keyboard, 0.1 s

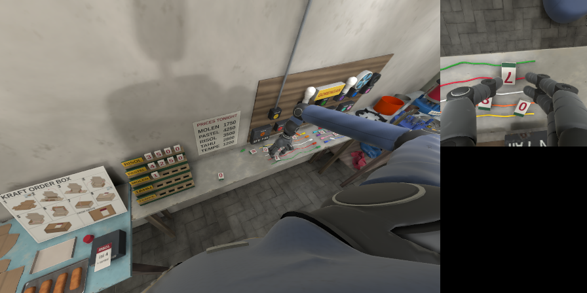R 402 830 645, -5 100 -1, -97 -5 -24, 42, tips 0 -33 176, 15 32 178, -15 31 178. Base. Head -21 49. Camera 884, 0 76 66, 100 1 0

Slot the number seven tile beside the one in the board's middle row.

> d2 f2 w1 l1 x1
